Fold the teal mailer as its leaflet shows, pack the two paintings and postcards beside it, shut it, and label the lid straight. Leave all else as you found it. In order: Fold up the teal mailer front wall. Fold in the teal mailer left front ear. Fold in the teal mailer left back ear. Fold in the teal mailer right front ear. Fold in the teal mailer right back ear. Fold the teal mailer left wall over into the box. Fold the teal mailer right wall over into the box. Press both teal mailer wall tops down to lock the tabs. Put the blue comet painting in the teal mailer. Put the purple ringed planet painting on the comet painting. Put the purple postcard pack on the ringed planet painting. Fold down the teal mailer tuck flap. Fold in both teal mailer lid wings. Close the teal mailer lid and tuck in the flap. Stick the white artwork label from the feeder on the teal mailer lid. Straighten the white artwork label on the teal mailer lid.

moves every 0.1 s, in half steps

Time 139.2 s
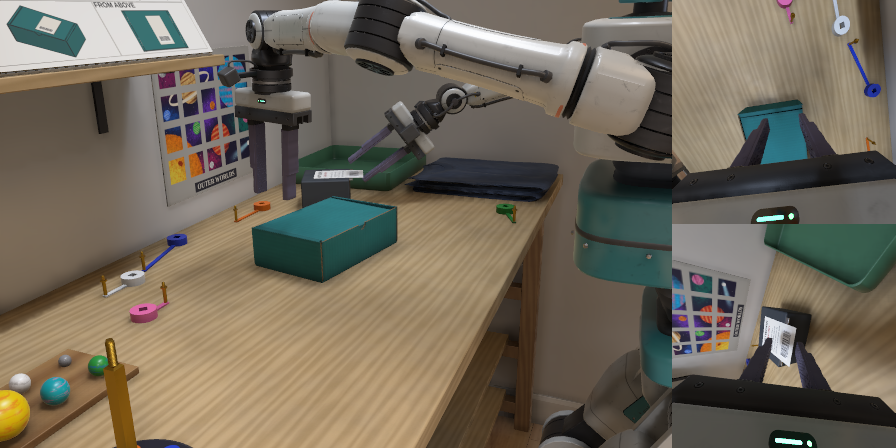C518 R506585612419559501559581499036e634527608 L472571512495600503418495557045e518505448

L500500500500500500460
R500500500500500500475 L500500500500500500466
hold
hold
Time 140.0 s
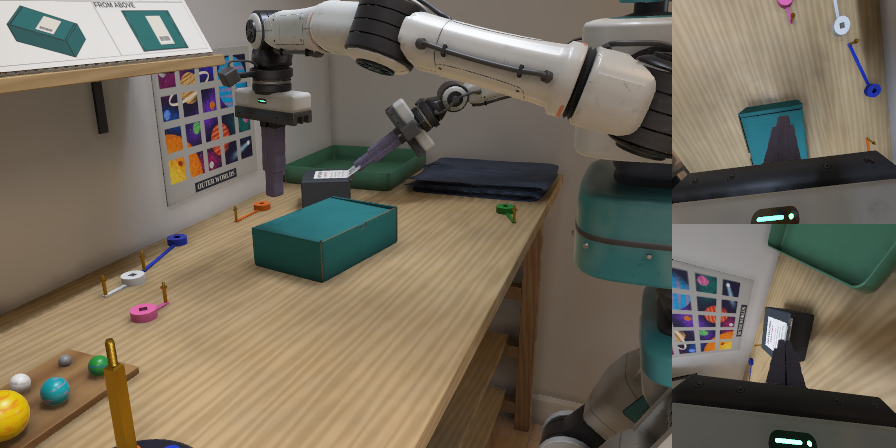C518 R506583612418558501558582500000e634527608 L472571512495600503418494557000e518505448

R491464501
R487436500
R491436488502502501500
R497444467502508505500
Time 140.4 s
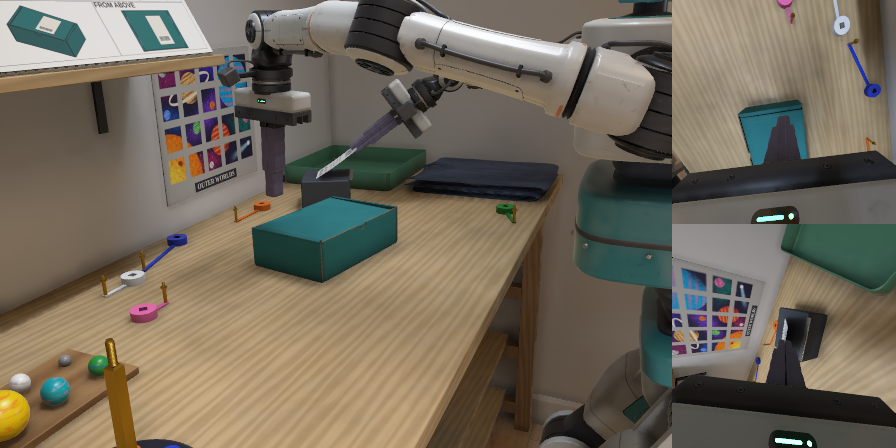C518 R504570610419558502558581499000e634525608 L472571512495600503418495557000e518505448

R505464444502516507500
R510484429502520507500
R511494421502522507500
R513498415503524510500
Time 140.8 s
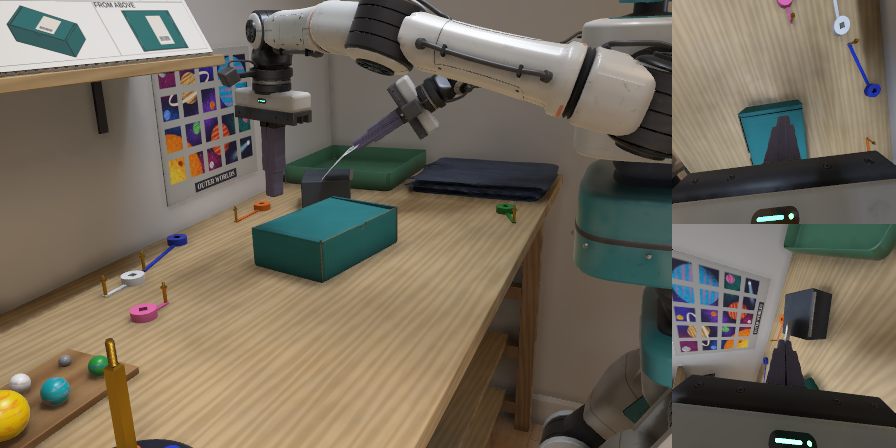C518 R506567597418555514554584493000e634525608 L472571512495600503418495557000e518505448

R514498412502526511500e454510498
R513498409502526511500
R513498409502526511500
R515498410502526511500
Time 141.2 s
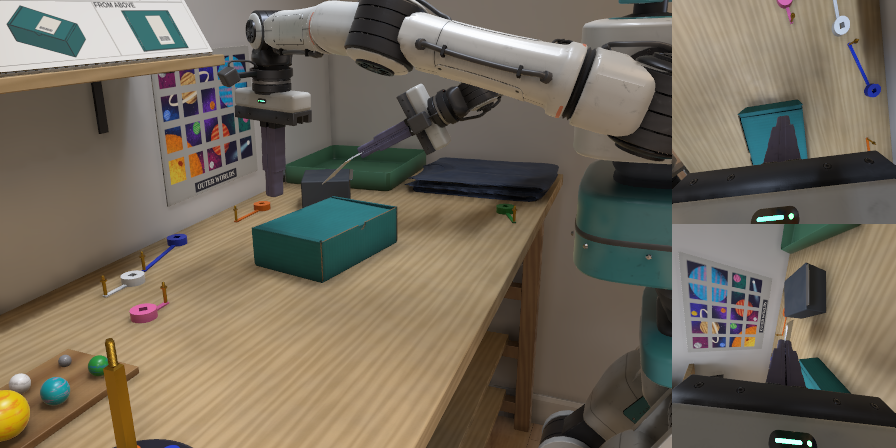C518 R509567576418547531545588486000e620528606 L472571512495600503418495557000e518505448

R517498411503526510500
R514498412503524510500e372512442
R510500412504522508500e369492426
R500502415502520507500e375474411
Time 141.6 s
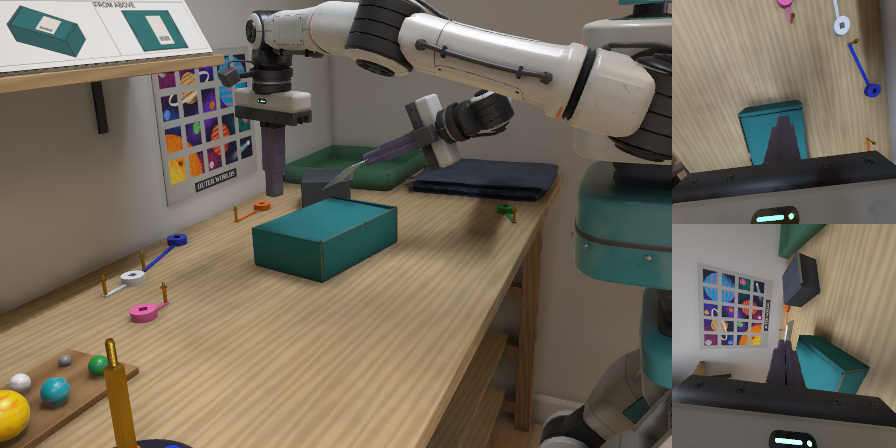C518 R512567554422540548534592480000e592530595 L472571512495600503418495557000e518505448

R489504418502516505500e391466402 Le500496500
R475506421501510503500e413462405
R465508426e433466408
R457510430500502500500e446466413
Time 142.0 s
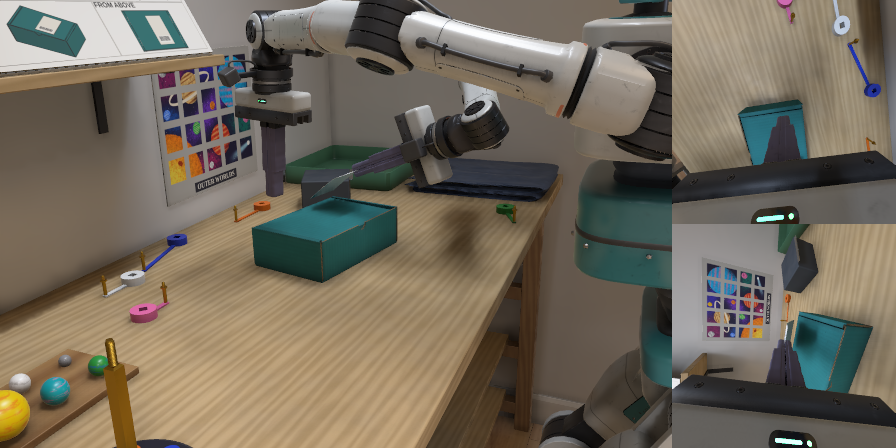C518 R506568537424537554530593479000e572523574 L472572512495600503418495557000e518505448

R459508441e462468429
R478504467e482482462
hold
hold
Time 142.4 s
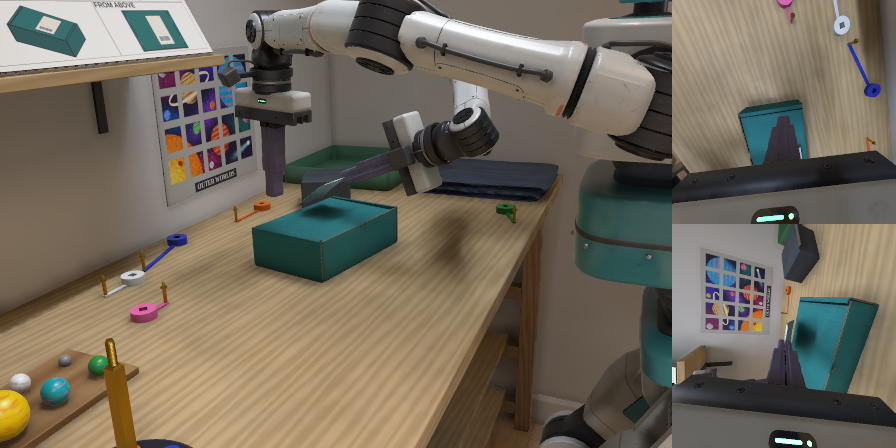C518 R501569531424537554530593479000e566519564 L472571512495600503418495557000e518505448

hold
hold
R498514499e497492490 L512500519
R498528499e495488485 L525500538
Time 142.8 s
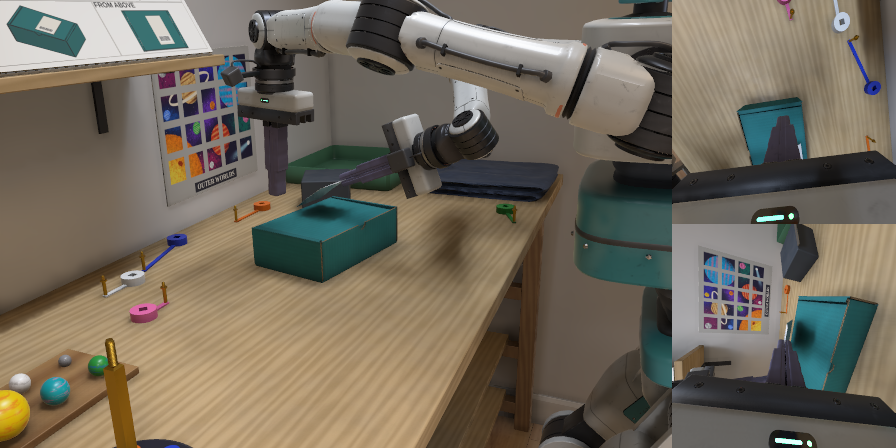C518 R501571531424537554530593479000e566518563 L474571515496600503418495557000e518505449

R503530499e493492483 L531500545501500503500
R505528498e493496483 L531500543
R506528494e493494483 L531500543
R508528494e493490478 L531502545502500501500
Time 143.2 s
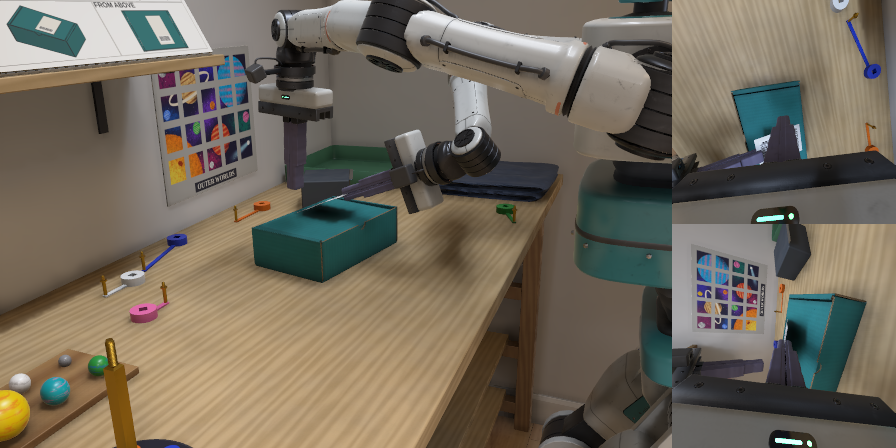C518 R502577530424537553530593479000e564516560 L480571524494600504418493557000e521505456

R508526494e492486474 L538512549
R508526494e493486476 L545522552501500503500
R508526494e494494481 L547534548
R508522496e495498483 L541540540
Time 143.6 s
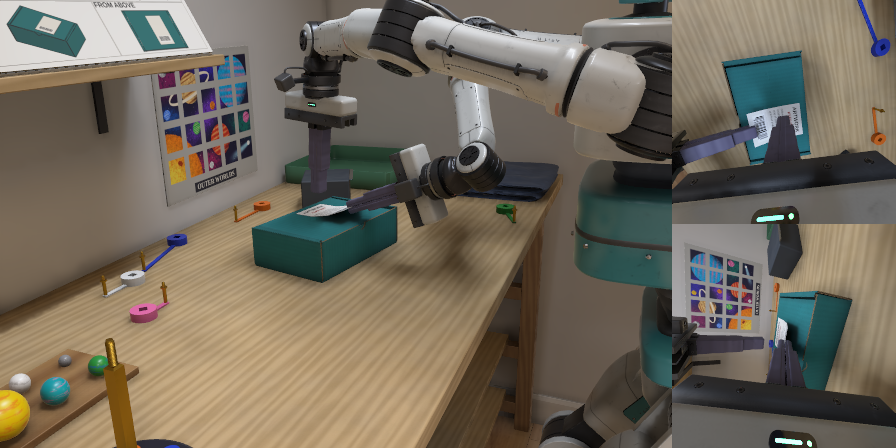C518 R504583529424537553530593479000e563514554 L490577535493600504418492557000e525507463

R503514499 L527548525501500498500
L514552507499500496500
L504546499
L500534500
